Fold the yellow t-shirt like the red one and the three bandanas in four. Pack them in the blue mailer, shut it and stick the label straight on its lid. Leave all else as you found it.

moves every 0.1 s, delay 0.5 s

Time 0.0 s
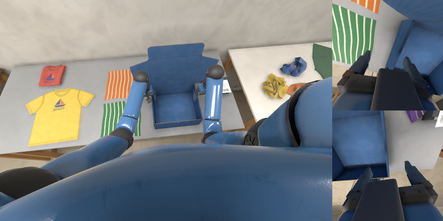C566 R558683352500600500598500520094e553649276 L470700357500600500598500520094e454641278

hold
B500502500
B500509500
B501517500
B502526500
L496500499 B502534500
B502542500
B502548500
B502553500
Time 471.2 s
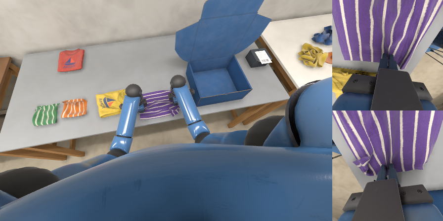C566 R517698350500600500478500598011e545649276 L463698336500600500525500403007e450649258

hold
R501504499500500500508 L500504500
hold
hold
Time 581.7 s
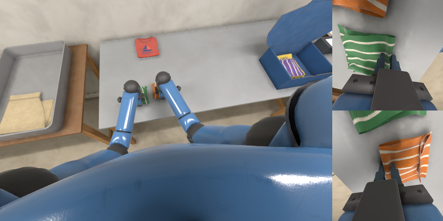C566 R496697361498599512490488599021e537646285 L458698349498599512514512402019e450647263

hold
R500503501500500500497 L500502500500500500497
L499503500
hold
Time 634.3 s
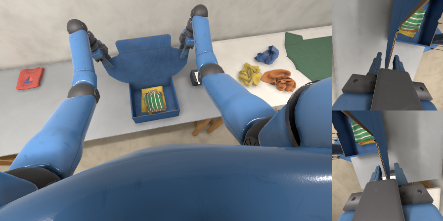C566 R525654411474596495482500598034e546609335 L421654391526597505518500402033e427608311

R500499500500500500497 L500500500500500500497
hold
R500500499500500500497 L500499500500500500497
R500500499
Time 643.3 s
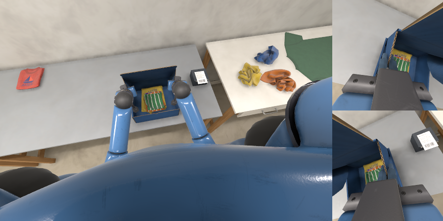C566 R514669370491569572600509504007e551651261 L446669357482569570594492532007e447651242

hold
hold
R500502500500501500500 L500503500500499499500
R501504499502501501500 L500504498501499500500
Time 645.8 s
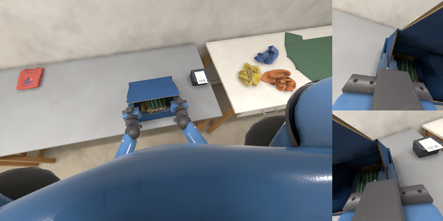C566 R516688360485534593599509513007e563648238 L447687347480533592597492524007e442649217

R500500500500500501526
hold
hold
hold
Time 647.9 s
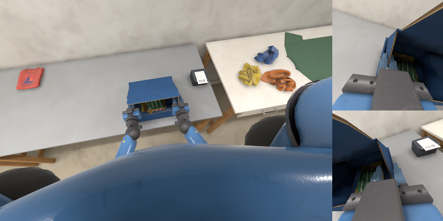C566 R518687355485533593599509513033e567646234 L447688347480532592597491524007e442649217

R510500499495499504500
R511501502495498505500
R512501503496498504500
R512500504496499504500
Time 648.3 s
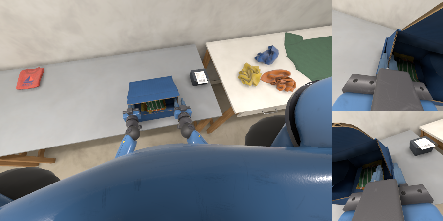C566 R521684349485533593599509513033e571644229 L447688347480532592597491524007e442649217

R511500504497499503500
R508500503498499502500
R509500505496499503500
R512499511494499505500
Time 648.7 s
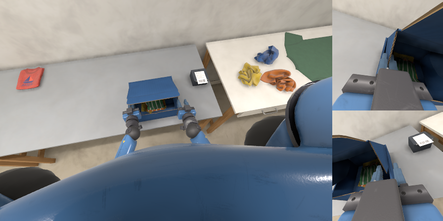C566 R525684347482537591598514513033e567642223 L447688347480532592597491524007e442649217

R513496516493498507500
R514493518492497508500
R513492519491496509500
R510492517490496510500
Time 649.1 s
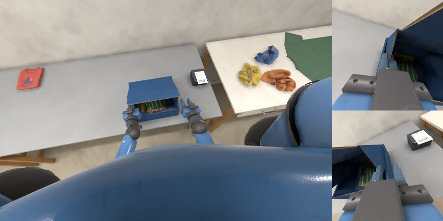C566 R530684349478541589597520514033e561642221 L447688347480532592597491524007e442649217

R508492515488496511500
R506491513487496511500
R504490511487496512500
R502490510488496512500
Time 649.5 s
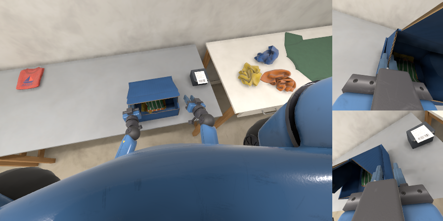C566 R535683354473547584594530514033e551645227 L447688347480532592597491524007e442649217

R501489509488496511500
R500489507487496511500
R500489504487496512500
R499489501488496512500
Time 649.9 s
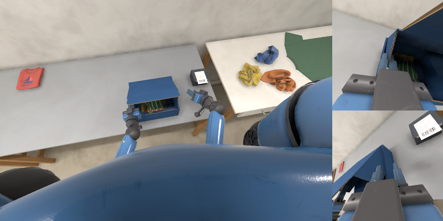C566 R540679362458555572586549513033e548649241 L447688346480532592597491524007e442649217

R498489498488496511500
R497490495488496511500
R496490494488496512500
R496489493487496512500
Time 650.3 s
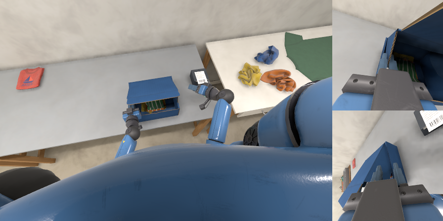C566 R540674365444559559576565507033e551651255 L447688346480532592597491524007e442649217

R496489492487495511500
R495490491488495511500
R494490490488496512500
R494491490488496512500
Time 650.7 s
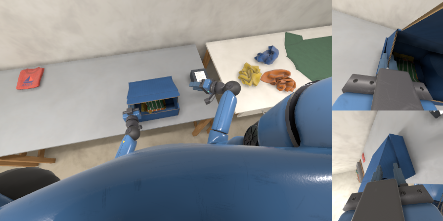C566 R540669365431557544563578498033e554651265 L447688346480532592597491524007e442649217

R494492490488496512500
R493493488488496512500
R492493486488496511500
R491493484487496511500
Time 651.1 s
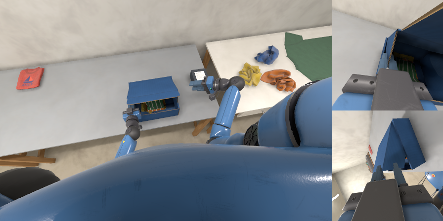C566 R538665362420552530550585487033e557650271 L447688346480532592597491524007e442649217

R490493483487496512500
R489494482488496512500
R488494483488496512500
R487495486488496512500
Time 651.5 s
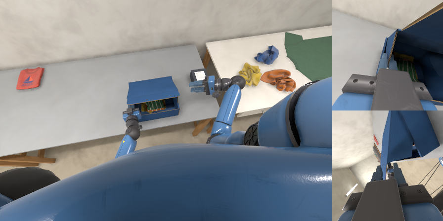C566 R535661356409539515533590472033e558649274 L447688346480532592597491524007e442649217

R485496490489496510500
R479498493494497506500
R475500495
R476502498
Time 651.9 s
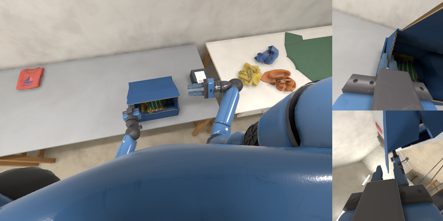C566 R531658349403524504520588456033e558650273 L447688346480532592597491524007e442649217

R479503500
R486502502
R493501502
R497501502
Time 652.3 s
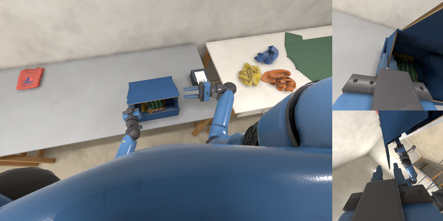C566 R524657344401510496510582444033e556650271 L447688346480532592597491524007e441649217

hold
R500500500
hold
R500500500500500500496
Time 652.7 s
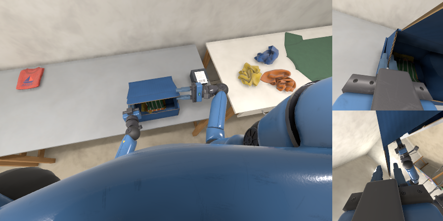C566 R515658343401509495510582444033e554650269 L447688347480532592597491524007e442649217

hold
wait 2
R500500500500500500496
R500500500500500500496
R500500500500500500496
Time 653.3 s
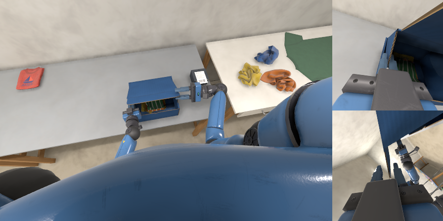C566 R514658344401509496510582444033e554650269 L447688347480532592597491524007e442649217

R500500500500500500496
R500500500500500500496
R500500500500500500496
R500500501500500500496
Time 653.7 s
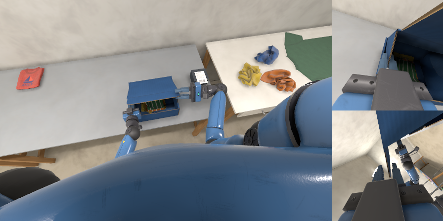C566 R514658344401509496510582444025e554650269 L447688346480532592597491524007e442649217

R500500501500500500496
R500499500500500500496
R500499500500500500497
R500500500500500500497
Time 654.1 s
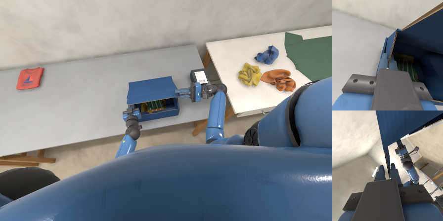C566 R514658344401509496510583444017e554650268 L447688347480532592597491524007e442649217

hold
hold
hold
hold
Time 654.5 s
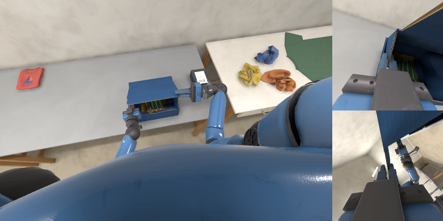C566 R514658344401509496510583444010e554650269 L447688346480532592597491524007e442649217

hold
R499500500500500500503
R499500500500500500503
R500500500500500500503
R500500500500500500503
R500500500500501500503
R500499500500500500503
R500499500500500500503
R500500501500500500503
R500500501500500500503
R500500500500500500497
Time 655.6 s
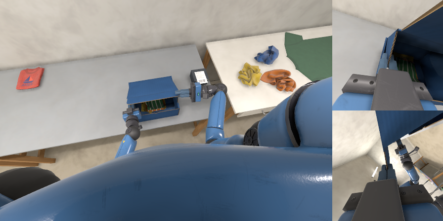C566 R514658344401509496510583444006e554650268 L447688347480532592597491524007e442649217

R499500500500500500497
hold
R500500500
hold
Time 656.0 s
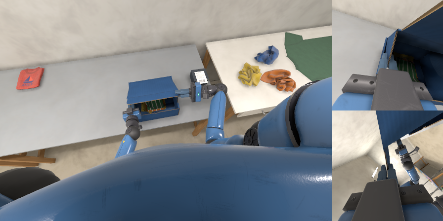C566 R514658344401509496510583444010e554650268 L447688347480532592597492524007e442649217

hold
hold
hold
L500500500500500500519
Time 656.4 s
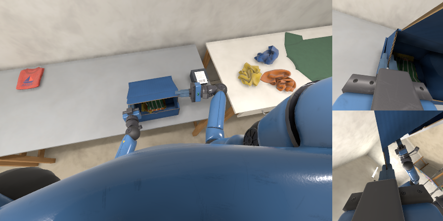C566 R514658344401510496510582444003e554650268 L447688347480532592597491524007e442649217

hold
hold
R500499500500500500497
R500499500500500500503
R499500500500500500497 L500500500
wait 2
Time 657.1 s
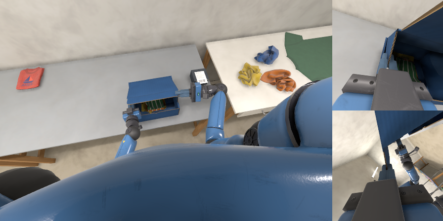C566 R514658344401510496510582444004e554650268 L447688346480533592597492524007e442649217

hold
R500500500
L500499499
L500499497
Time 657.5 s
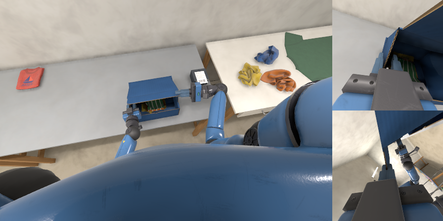C566 R514658344401510496510582444004e554650268 L447689346480533592597492524026e442649217

L501498494
L501496490
L501495487
L501495484
L502495482
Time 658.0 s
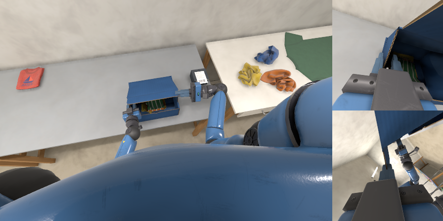C566 R514658344401510496511583445002e554650268 L447688346480533592597492524026e442649217

L502495482
L502497482500501500500
L504499482499503501500
L506502483497506502500
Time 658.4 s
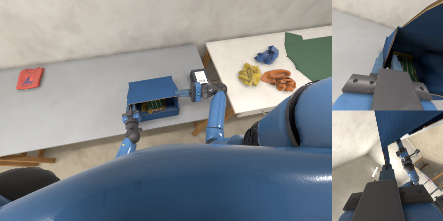C566 R514658344401510496511583445002e554650268 L448687342480533592597492524026e440648213

L508505484496508503500
L509507484496509503500
L511508484496509503500
L511508485496509503500
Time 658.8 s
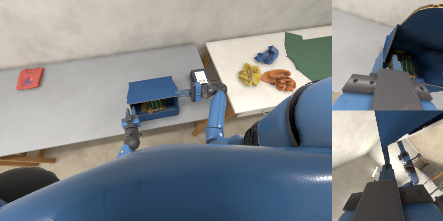C566 R514658344401510496511583445002e554650268 L449685333481533592597492523026e436645206

R500500500501500501500 L513507487496508502500
R500501499504500501500 L516505490496506501500
R501502498506500502500 L518504493497505500500
R501503498508500502500 L519504496497504500500
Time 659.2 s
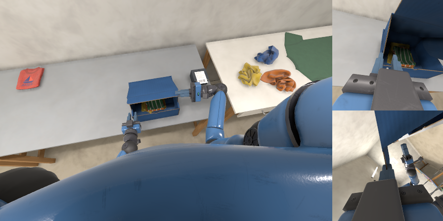C566 R514658344401510496511583445002e554650268 L452687326490538592599497512026e434642200

R500504498511500503500 L520503497498503500500
R500505498514500503500 L519502498498503500500
R500506497515500503500 L517501499498503500500
R500506498516501504500 L513501500
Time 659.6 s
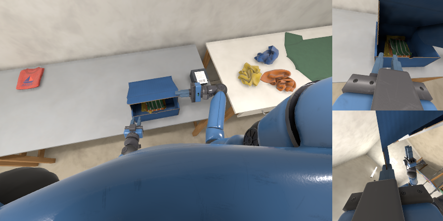C566 R514658343401509496510585448002e554650268 L459690320499543590600500501026e430640197

R500506498517500504500 L509501500499501500500
R500506499517500503500 L505500500
R500506499517500503500
R500506499517500504500
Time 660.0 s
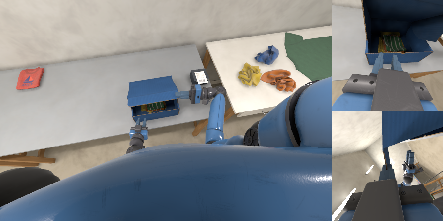C566 R514660342400507497507593463002e554651267 L467692319504546589600500496026e425641201

R500506500517500504500
R500506500517500503500
R500506500517500503500
R500506501517500503500
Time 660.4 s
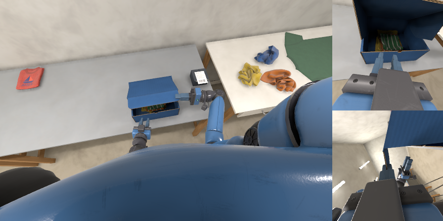C566 R514663342400503499503598483002e554651265 L470692319505547588600500495026e424642204

R500506501517500503500
R500506502517500503500
R500506502517500503500
R500506502517500503500
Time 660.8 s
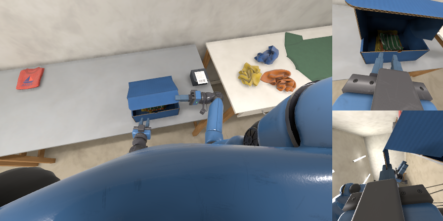C566 R514666341400499499499600507002e554651266 L470692319505547588600500495026e424642204

R499506502517500503500
R499505503516500503500
R499504503515500503500
R499504503514500503500
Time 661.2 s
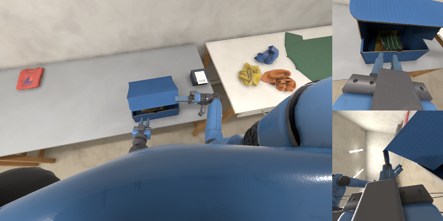C566 R514669342400494498494594533002e554650269 L470692319505547588600500495026e424642204

R500504503513500502500
R500503503512500502500
R499502502510500502500
R499501501507500501500
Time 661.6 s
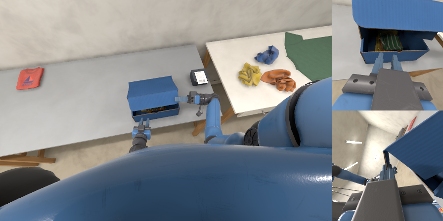C566 R514672344401490496490583554002e555650272 L470692319505547588600500495026e424642204

R500500501505500501500
R500500500
hold
hold
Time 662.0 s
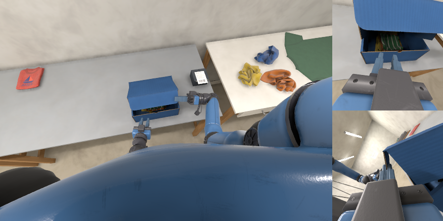C566 R514674345401488494487572568002e556649277 L470692319505547588600500495026e424642204

R500500500502500500500 L501499500500501501531
R500500500503500500500 L502499500499502503500
R500501500504500501500 L503497500498504506500
R500502500505500501500 L504496501498506509500
R500503500506500501500 L505495502497507511500
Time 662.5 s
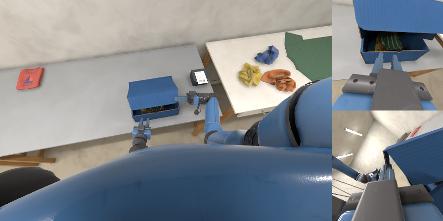C566 R514674345401487494486569572002e556649278 L470692319505547588600500495026e424642204

R500505499507500501500 L506494502496508512500
R500505500507500501500 L507494502496508512500
R500505500507500501500 L506495502496508512500
R500505500507500501500 L506495502496508513500
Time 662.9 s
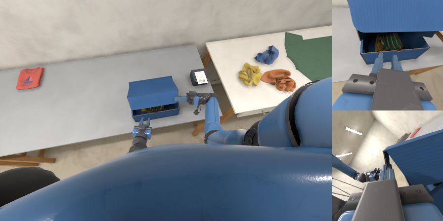C566 R514675346401487493486566574002e556649279 L471691319506549587599506490034e424642205

R500506499507500501500 L506494503496508513500
R500507499507500501500 L506494503496508512500
R500508499506500501500 L506495503496508512500
R500508499506500501500 L506494504497508513500
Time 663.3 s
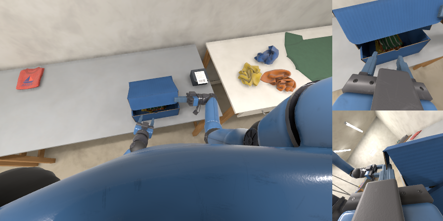C566 R513677346401486492485559580002e557648281 L474689320506555583595523478057e425643206

R500508498506500501500 L506494505497508513500
R500508498506500501500 L506494506496508512500
R500508497505500501500 L506494506496508512500
R500509497505500501500 L506493507496508513500
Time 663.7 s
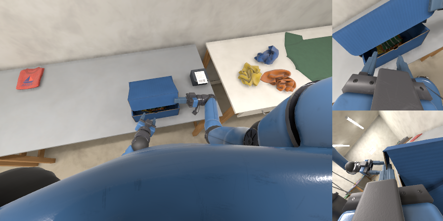C566 R514680345402485491484551585002e557647283 L477686321505561579585539464057e427645210

R500509498504500501500 L506493508496508513500
R500507498504500500500 L505494508496508512500
R500506498504500500500 L505495508496508512500
R500505499 L504495508496508513500
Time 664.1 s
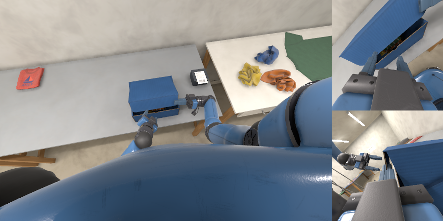C566 R514683345402484490483544588002e558646287 L479684323503565576573550454057e430647214

R500502499 L504495509496508513500
R500501499501500500500 L504494512497507512500
L505493514497507511500
R500500500 L504494515496508511500
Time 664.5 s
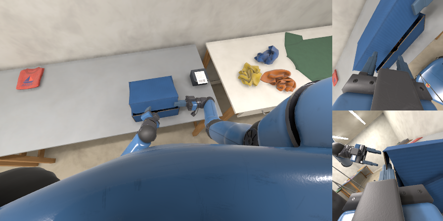C566 R514687343402483489483539591002e559645290 L482681327499570571553561441057e434649221

L503495516496507511500
L501498515498506509500
L499501514499504507500
L498506511499502504500
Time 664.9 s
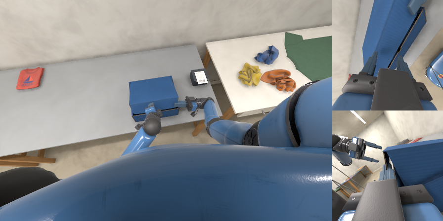C566 R514688343402483489483537591002e559644291 L484679332493573568534566432057e440650228

L498509508
L499508504
L500505501
L500502500
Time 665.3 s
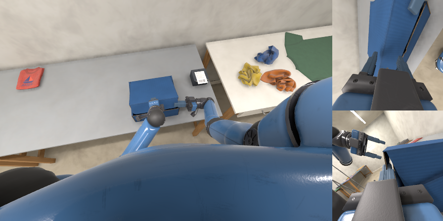C566 R514688343402483489483537591002e559644292 L485677339489575565516566427057e446651236

hold
hold
R500500500501500500511 L500501501
L500502502
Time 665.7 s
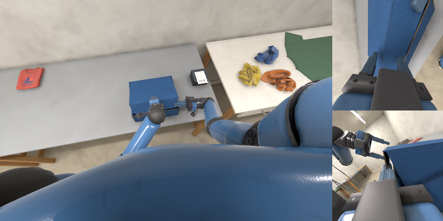C566 R514688343402483489483537591002e559644292 L484681342488575565514566426057e447651239

L499502502
L499502502
R500499499
hold
hold
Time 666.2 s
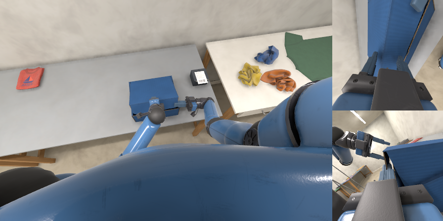C566 R514688343402483489483537591002e559644292 L484681342488575565514566426057e447651239

R500500500
R502501501
R506502501500502499500
R510502502500504498500
